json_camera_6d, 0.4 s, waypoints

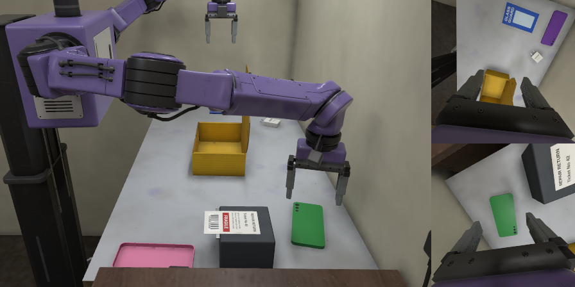R 215 112 780, -1 90 43, -97 -11 20, 94. L 19 -370 1262, -1 90 43, 100 -2 6, 80. Base. Camera 548, 1 -90 -43
{"right": {"position": [0.215, 0.112, 0.780], "rotation": [-0.223, 0.421, -0.879, -0.975, -0.106, 0.197], "gripper": 0.094}, "left": {"position": [0.019, -0.370, 1.262], "rotation": [-0.063, -0.434, 0.899, 0.998, -0.021, 0.060], "gripper": 0.080}, "base": [0.000, 0.000, 0.000]}

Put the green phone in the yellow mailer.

{"right": {"position": [0.225, 0.174, 0.852], "rotation": [-0.223, 0.419, -0.880, -0.975, -0.109, 0.195], "gripper": 0.094}, "left": {"position": [0.023, -0.368, 1.264], "rotation": [-0.063, -0.433, 0.899, 0.998, -0.016, 0.063], "gripper": 0.080}, "base": [0.000, 0.000, 0.000]}
